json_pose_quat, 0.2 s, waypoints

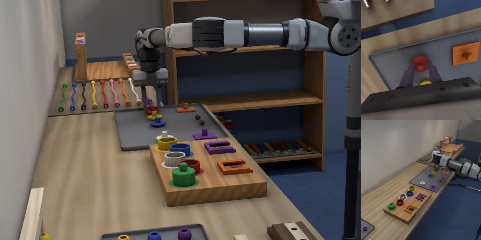R 735 -350 29, 1 0 -100, -100 0 -1, 33. Base. Camera 920 1574 481, -14 -96 -25, -99 15 -5
{"arm": {"position": [0.735, -0.350, 0.029], "rotation": [0.003, -0.706, 0.708, -0.003], "gripper": 0.033}, "base": [0.000, 0.000, 0.000]}

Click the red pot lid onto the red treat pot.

{"arm": {"position": [0.735, -0.350, 0.030], "rotation": [0.000, -0.708, 0.706, 0.003], "gripper": 0.009}}
